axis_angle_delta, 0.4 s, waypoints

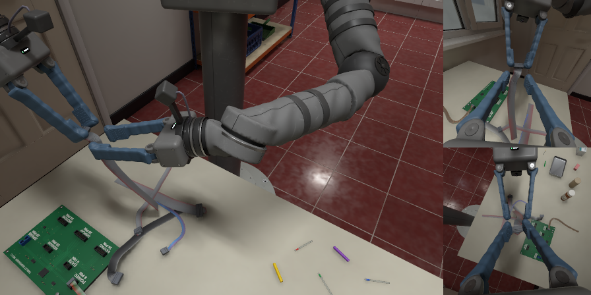R 567 -152 248, 8 51 -86, 99 8 14, 24. L 571 -112 221, -2 -97 -23, -99 4 -10, 35. Camera 913 159 593, -69 -13 -71, -17 98 -1

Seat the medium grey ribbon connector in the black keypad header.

right position: 0.0 0.0 0.0; gripper: 2.2
left position: 0.3 -1.8 -0.5; rotation: -0.74 -0.20 -0.64 7.8; gripper: 3.0
